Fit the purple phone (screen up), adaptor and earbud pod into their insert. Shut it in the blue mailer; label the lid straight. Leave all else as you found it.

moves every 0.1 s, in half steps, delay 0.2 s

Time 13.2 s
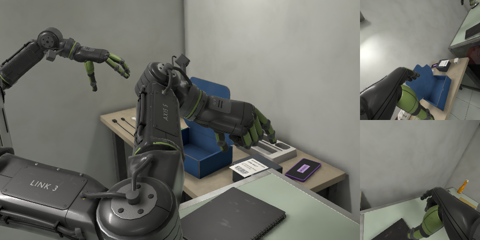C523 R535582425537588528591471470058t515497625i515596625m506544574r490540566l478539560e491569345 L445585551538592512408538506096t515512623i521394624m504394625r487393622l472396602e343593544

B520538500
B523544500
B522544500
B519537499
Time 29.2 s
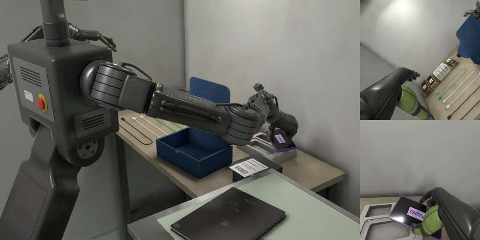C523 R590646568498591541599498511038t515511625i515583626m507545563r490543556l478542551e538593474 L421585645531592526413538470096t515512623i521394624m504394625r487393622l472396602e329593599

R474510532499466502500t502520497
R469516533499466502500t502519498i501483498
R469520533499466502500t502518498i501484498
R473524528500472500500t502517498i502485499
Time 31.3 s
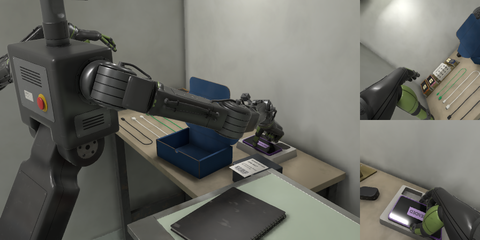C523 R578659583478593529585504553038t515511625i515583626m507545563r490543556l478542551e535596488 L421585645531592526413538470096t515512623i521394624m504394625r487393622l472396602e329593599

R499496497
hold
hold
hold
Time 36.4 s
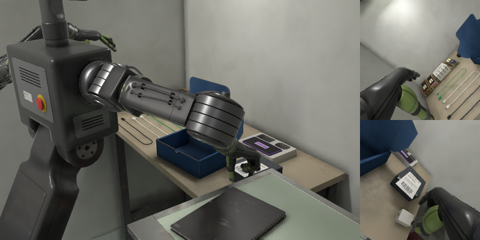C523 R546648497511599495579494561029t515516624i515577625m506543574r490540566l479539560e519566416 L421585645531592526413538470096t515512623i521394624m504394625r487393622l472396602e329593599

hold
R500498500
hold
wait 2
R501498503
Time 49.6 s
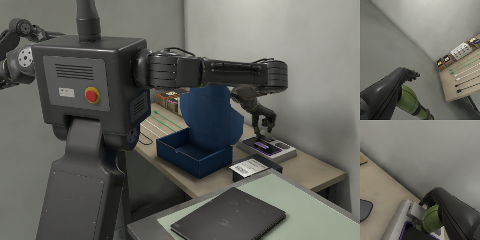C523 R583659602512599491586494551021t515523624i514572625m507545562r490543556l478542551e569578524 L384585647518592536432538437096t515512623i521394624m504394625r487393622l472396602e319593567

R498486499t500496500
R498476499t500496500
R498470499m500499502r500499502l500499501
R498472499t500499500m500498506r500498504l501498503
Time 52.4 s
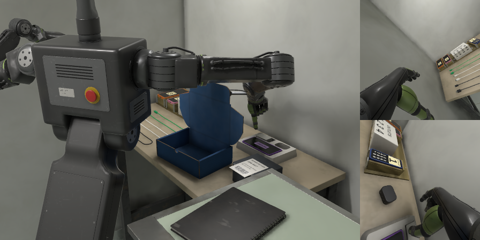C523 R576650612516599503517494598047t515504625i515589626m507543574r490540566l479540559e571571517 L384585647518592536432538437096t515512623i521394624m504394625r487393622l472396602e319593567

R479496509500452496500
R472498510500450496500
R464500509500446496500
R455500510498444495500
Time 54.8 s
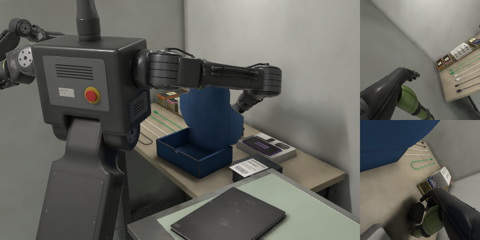C523 R554663619513598515423500563047t515504625i515589626m507543574r490540566l479540559e567584530 L384585647518592536432538437096t515512623i521394624m504394625r487393622l472396602e319593567

Rt500510500i500489500
hold
Ri500489500
Rt500508500i500495500
Rt500502499i500495499
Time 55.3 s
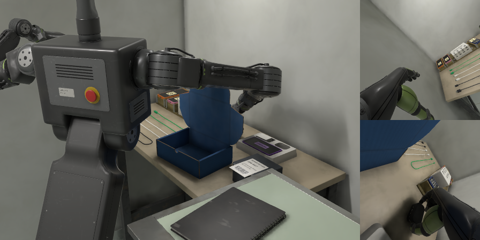C523 R554663619513598515423500563035t515512625i515581626m507543574r490540566l479540559e567584530 L384585647518592536432538437096t515512623i521394624m504394625r487393622l472396602e319593567

Rt501510499i501488499m500500498r500500498l500500498
Rt501517497i502480496m500500497r500500497
Rt501519498i502481497m500500497l501500497
Rt501522497i502479496m500500497r500500497
Rm500500497r500500497l501501498
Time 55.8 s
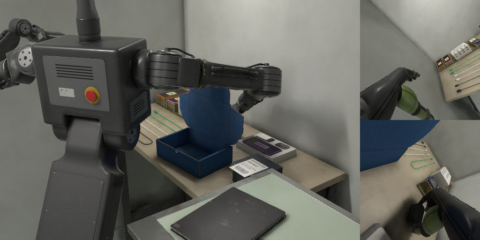C523 R554663619513598515423500563034t515512624i515578625m507543572r490540564l478540558e567584530 L384585647518592536432538437096t515512623i521394624m504394625r487393622l472396602e319593567

Rm500500497l501500498
Rm500500497r500500497l500500498
hold
Rm500500497r500501497l500500498
hold
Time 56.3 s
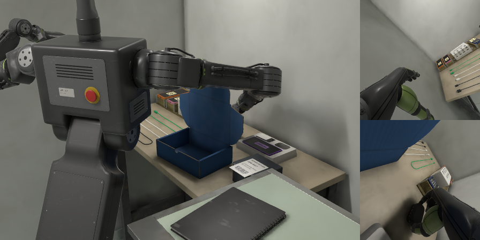C523 R554663619513598515423500563033t515512625i515578625m507543567r490540560l479540554e567584530 L384585647518592536432538437096t515512623i521394624m504394625r487393622l472396602e319593567

Rm500500497r500501498l500501498
hold
R502488496
R504470495500502500500m500502499r499501499l500501499e507478494
R518454483e512470481
R536442465501502498500e517468457
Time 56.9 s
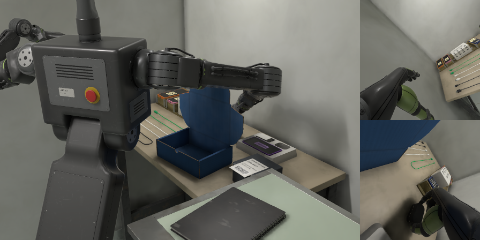C523 R554662619513598515423501563033t515512625i515578625m507543563r491541557l478541552e567583530 L384585647518592536432538437096t515512623i521394624m504394625r487393622l472396602e319593567

R555444451503502497500r500502499e518472440
R568456439503504497500e515478433
R575468433503508499500e511486435
R576478431501514498500e508488434
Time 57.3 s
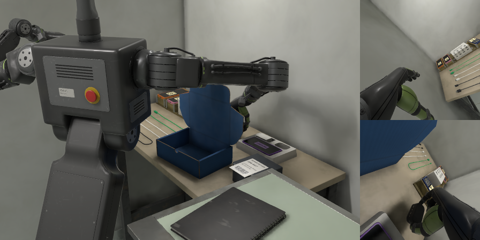C523 R561651613515598516424501565034t515512625i515578625m507545563r490542556l478542551e570577522 L384585647518592536432538437096t515512623i521394624m504394625r487393622l472396602e319593567

R574490431498520499500e505488441
R574500431497526501500
R571510432499526502500
R568516435499522502500
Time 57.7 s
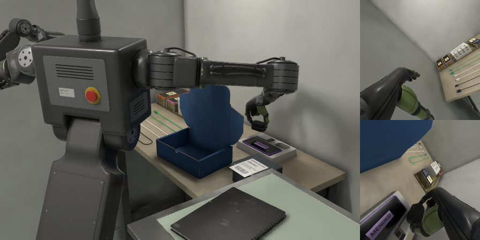C523 R578647598517597515431501572034t515512625i515578625m507545563r490543556l478542551e572574507 L384585647518592536432538437096t515512623i521394624m504394625r487393622l472396602e319593567

R555516445497516501500
R540514460
R522508477
hold
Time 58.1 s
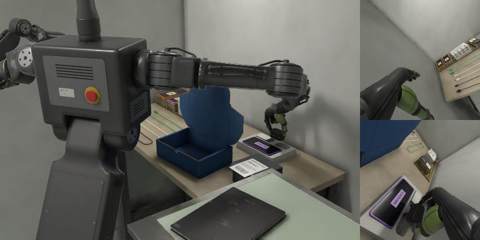C523 R592650585518598511443501582034t515512625i515578625m507545563r490543556l478542551e572573498 L384585646518592536432538437096t515512623i521394624m504394625r487393622l472396602e319593567

hold
hold
R498498499
hold
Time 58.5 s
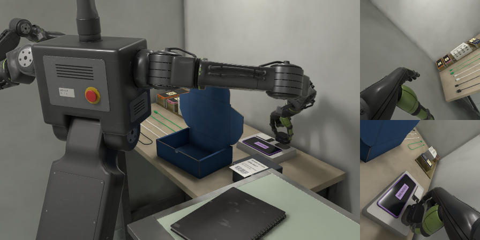C523 R595651582518598511444501583034t515512625i515578625m507545563r490543556l478542551e571574497 L384585647518592536432538437096t515512623i521394624m504394625r487393622l472396602e319593567

R499502497
R498506495
R498508495502500501500
R498508495t500522496
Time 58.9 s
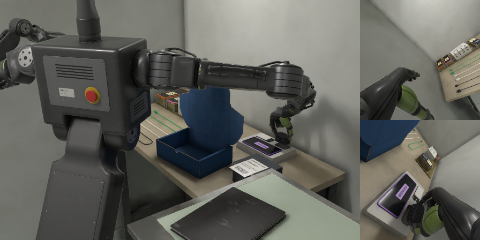C523 R595652582518598511444501583034t515512625i515578625m507545563r490543556l478542551e571574498 L384585647518592536432538437096t515512623i521394624m504394625r487393622l472396602e319593567

R498510495
R497510497
R499508497
R499508497
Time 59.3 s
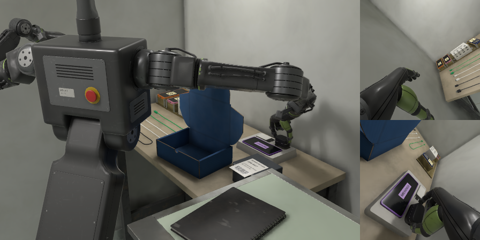C523 R595655581518598511444501583034t514513624i515578625m507545563r490543556l478542551e571575497 L384585646518592536432538437096t515512623i521394624m504394625r487393622l472396602e319593567

R499508497
R499508497
R500508500
R500510500
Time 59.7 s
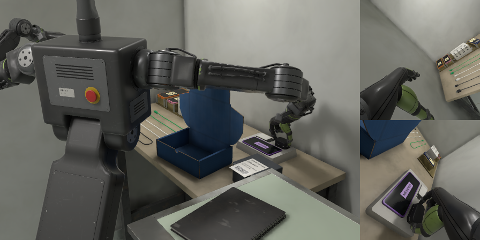C523 R595657581518598511444500583034t514513624i515578625m507545563r490543556l478542551e571576498 L384585647518592536432538437096t515512623i521394624m504394625r487393622l472396602e319593567

R499510497
R499510497
R498508499
R498510499
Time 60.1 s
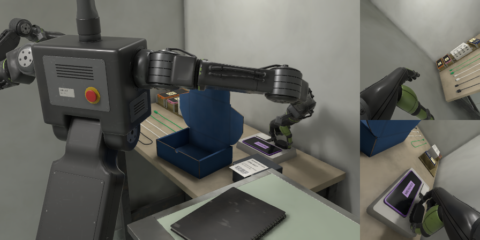C523 R595660581518598512444500583034t514513624i515578625m507545563r490543556l478542551e571577499 L384585647518592536432538437096t515512623i521394624m504394625r487393622l472396602e319593567

hold
R501498498
R501498498498500499500
hold
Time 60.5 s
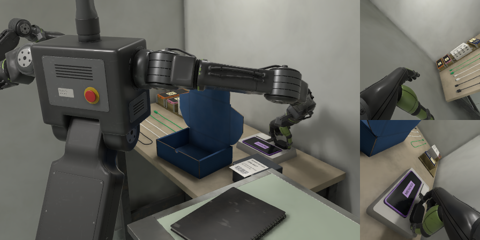C523 R595660581518598512444500583034t514512624i514577625m507545563r490543556l478542551e571577499 L384585646518592536432538437096t515512623i521394624m504394625r487393622l472396602e319593567

hold
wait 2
R498498499t501511499i501489499
R498496499t500501500i500500501
Rt500498500i500502500
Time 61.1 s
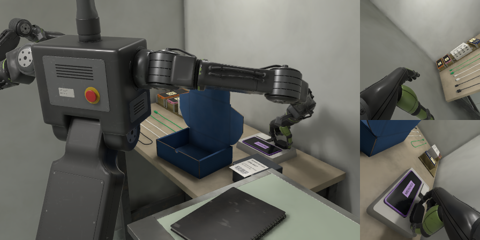C523 R595660581518598512444500583034t514512624i515578625m507545563r490543556l478542551e571577499 L384585646518592536432538437096t515512623i521394624m504394625r487393622l472396602e319593567

R500496500t500496500i500504500
Rt500494500i500507499m500499503r500499502l500499501
R498494499m500499506r500497503l500499504
R499486497t500498500r500499505l500499503
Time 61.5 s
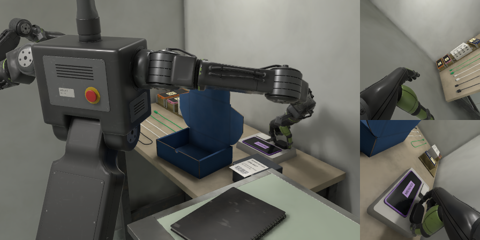C523 R595659581518598512444500583038t514510624i515580626m507545563r490543556l478542551e571577499 L384585647518592536432538437096t515512623i521394624m504394625r487393622l472396602e319593567

R499476497t501501500i501501500m500500506r500499503l501499505
R497470497m500500506r500501505
R497472497i500499500r500499505l500500503
R498482499r500499505l500500502
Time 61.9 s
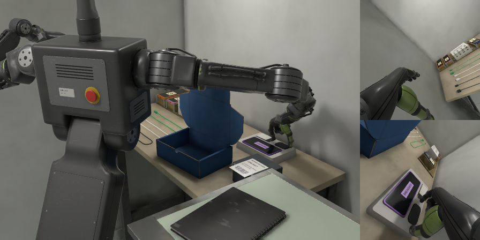C523 R595657581518598512444500583044t514506624i515586625m507544569r490541560l478540555e571576498 L384585647518592536432538437096t515512623i521394624m504394625r487393622l472396602e319593567

hold
hold
Rm500499501l501500501
R496498498500502500500t500495500i500506500
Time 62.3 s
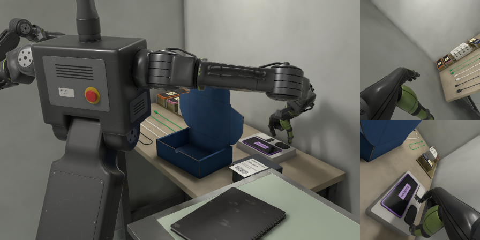C523 R595653581518598512444500583043t515507624i515586625m507544574r490540566l478540558e571574496 L384585646518592536432538437096t515512623i521394624m504394625r487393622l472396602e319593567

R489498500501510503500t500484500i501514501l500499501
R482498501501518507500l500499501
R478500502500530511500i500510499
R476502501498540514500
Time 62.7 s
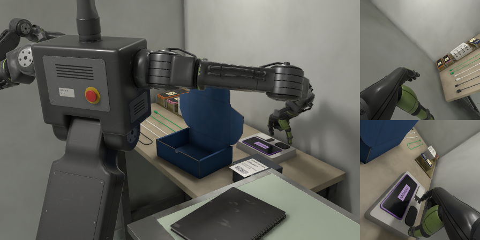C523 R593653581517598511448499586057t515498625i515596626m507543574r490540566l479539559e571574496 L384585647518592536432538437096t515512623i521394624m504394625r487393622l472396602e319593567

R478502502500544517500
R480502501501546518500
R480504501500548517500
R481504499500548517500
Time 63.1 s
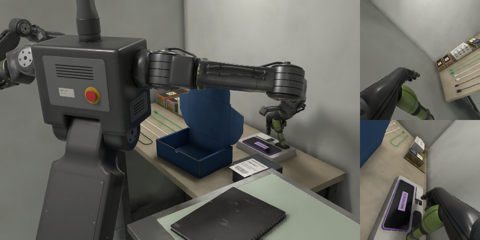C523 R589654581510599507471496596065t515491624i515600626m507543574r490540566l479539560e571573493 L384585646518592536432538437096t515512623i521394624m504394625r487393622l472396602e319593567

R483504500501550518500
R484504498501550518500
R484504498502548516500
R484504498502546516500
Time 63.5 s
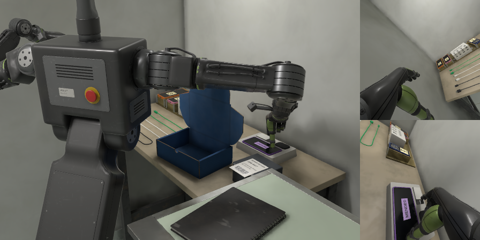C523 R584656581498600505513495599065t515492624i515600626m507543574r490540566l479539560e570572490 L384585646518592536432538437096t515512623i521394624m504394625r487393622l472396602e319593567

R483506495501546518500
R483506495501548518500
R483504495501542513500
R484504498503530510500
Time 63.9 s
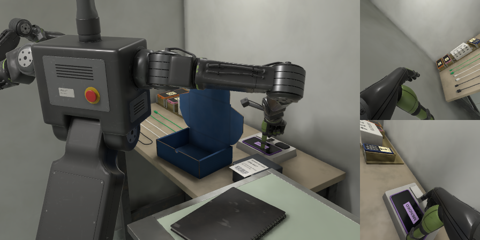C523 R580657581487599508546498589065t515492624i515600626m507543574r490540566l479539560e570572489 L384585646518592536432538437096t515512623i521394624m504394625r487393622l472396602e319593567

R490502498502518505500
hold
hold
hold
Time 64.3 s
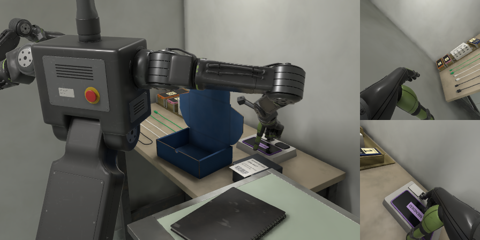C523 R577658580484598512562501578065t515492624i515600626m507543574r490540566l479539560e570573489 L384585646518592536432538437096t515512623i521394624m504394625r487393622l472396602e319593567

R499500502
R498504504499500502500
R498506506
R498508504
R499510502
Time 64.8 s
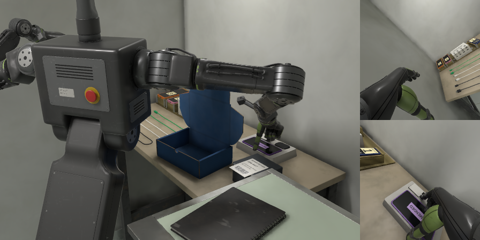C523 R577659581483598512562501578065t515492624i515600626m507543574r490540566l479539560e570573489 L384585646518592536432538437096t515512623i521394624m504394625r487393622l472396602e319593567

R500510500
R498510499
R499510497
R499510497i500502499
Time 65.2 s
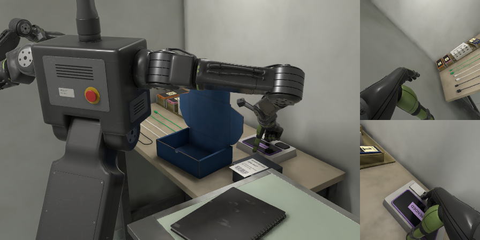C523 R577661582483598512562501578065t515492624i515600625m507543574r490540566l479539560e570574491 L384585646518592536432538437096t515512623i521394624m504394625r487393622l472396602e319593567

R498510499499498502500
R498506499i501502500e502494505
hold
Ri501502499
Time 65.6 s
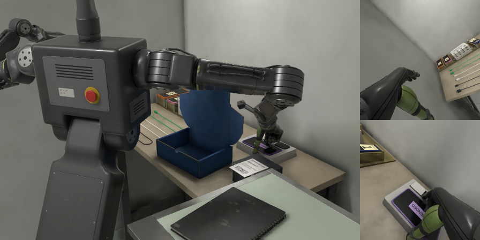C523 R577663582482598512562501578066t515492624i515601625m507543574r490540566l479539560e570575492 L384585646518592536432538437096t515512623i521394624m504394625r487393622l472396602e319593567

hold
Rt500505500i500495500
Rt500512500i500491501
Ri500491501
